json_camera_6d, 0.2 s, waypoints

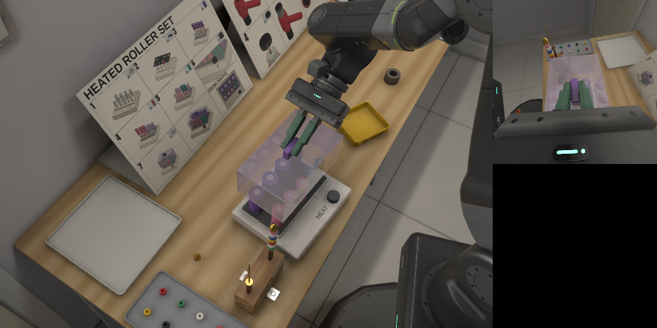R 87 -33 889, -50 85 15, -78 -52 35, 14. Base. Camera 943, 0 -56 -83
{"arm": {"position": [0.087, -0.033, 0.889], "rotation": [-0.378, -0.062, -0.924, -0.778, -0.519, 0.353], "gripper": 0.014}, "base": [0.000, 0.000, 0.000]}

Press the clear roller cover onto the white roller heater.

{"arm": {"position": [0.086, -0.025, 0.900], "rotation": [-0.377, -0.063, -0.924, -0.778, -0.520, 0.353], "gripper": 0.000}, "base": [0.000, 0.000, 0.000]}
